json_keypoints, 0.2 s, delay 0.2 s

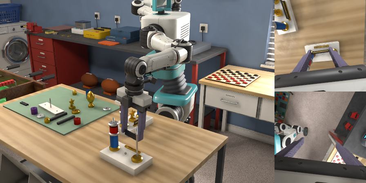R 138 -506 1093, 0 0 -100, 0 -100 0, 128. L -80 737 962, 8 -3 -100, -95 31 -8, 69. Base. Camera -508 1646 1506, 38 -85 -35, -92 -40 -1
{"right": {"points": [138.3, -506.5, 1213.2, 138.2, -432.5, 1093.2, 138.2, -580.5, 1093.1]}, "left": {"points": [-89.5, 740.2, 1081.6, -122.2, 750.6, 958.3, -37.9, 722.9, 965.7]}, "base": [0.0, 0.0, 0.000]}

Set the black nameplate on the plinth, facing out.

{"right": {"points": [138.5, -506.3, 1212.9, 138.5, -432.3, 1092.9, 138.5, -580.3, 1092.9]}, "left": {"points": [-89.4, 739.8, 1048.2, -119.6, 749.7, 925.2, -40.8, 723.8, 931.9]}}
